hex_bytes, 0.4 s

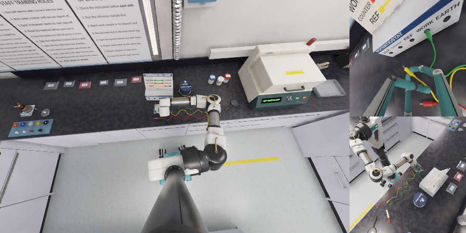R -192 1043 507, -38 77 51, 47 64 -61, 40, tips 0 54 155, 10 7 199, -11 8 198. Base. Camera 1108, 0 93 36, 100 0 0

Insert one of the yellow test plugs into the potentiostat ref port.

9AF7CA86382EA3EAF2DBD800800800800800800800800800800800800
